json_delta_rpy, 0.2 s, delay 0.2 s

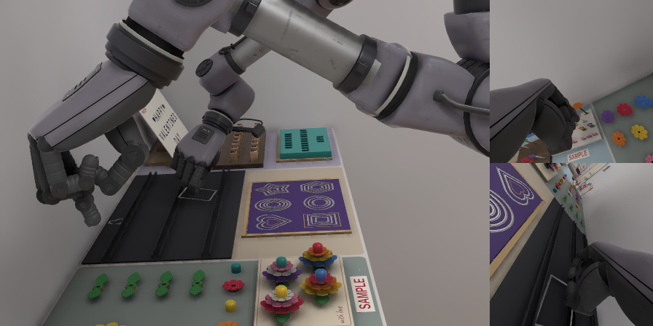R 290 -497 20, 35 -10 -93, 46 88 8, 0, tips 15 36 108, 22 56 109, 5 44 75, -11 40 66, -27 38 59. L 394 281 283, 0 0 -100, -100 0 0, 0, tips 21 -44 80, 20 -47 125, 5 -44 74, -11 -40 66, -27 -37 59. Base. Camera 315 870 500, -9 -95 -30, -99 12 -7

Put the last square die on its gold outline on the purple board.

{"right": {"position": {"x": 0.5, "y": 0.1, "z": -4.8}}}
